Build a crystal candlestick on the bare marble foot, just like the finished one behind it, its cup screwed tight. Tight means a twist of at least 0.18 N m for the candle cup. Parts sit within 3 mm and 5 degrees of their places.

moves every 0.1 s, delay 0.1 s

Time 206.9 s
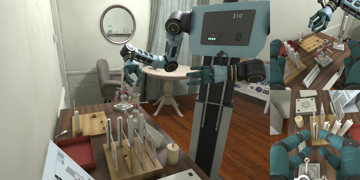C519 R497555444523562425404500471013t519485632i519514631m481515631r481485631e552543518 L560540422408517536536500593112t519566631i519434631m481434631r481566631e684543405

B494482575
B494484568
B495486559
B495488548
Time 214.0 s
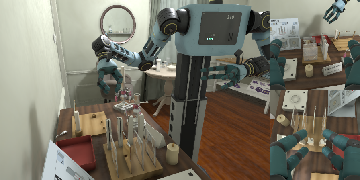C519 R468552414523580444407501463026t519479632i519521631m481521631r481479631e507534494 L578540413404517477477500597112t519566631i519434631m481434631r481566631e689543473

R426493532513526504500
R426492532513526503500
R426492532513526502500
R426492532514526501500
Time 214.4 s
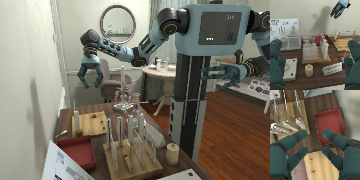C519 R443550425506588452400501491026t519479632i519521631m481521631r481479631e497528493 L578540413404517477477500597112t519566631i519434631m481434631r481566631e689543473

R426493532514526501500
R428493531514525500500
R432493529513524500500
R442494525511521499500
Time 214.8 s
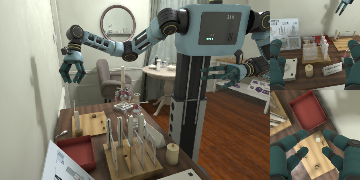C519 R421549433496593464401502515026t519479632i519521631m481521631r481479631e487521489 L578540413404517477477500597112t519566631i519434631m481434631r481566631e689543473

R455495519508516500500
R473496512506510500500
R487497506
hold
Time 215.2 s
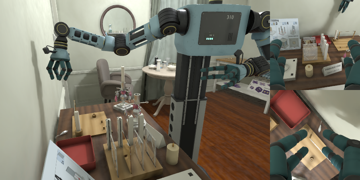C519 R404547440492596475406501535026t519479632i519521631m481521631r481479631e478511482 L578540413404518477477500597112t519566631i519434631m481434631r481566631e689543473

hold
R501500501500501501500
hold
hold
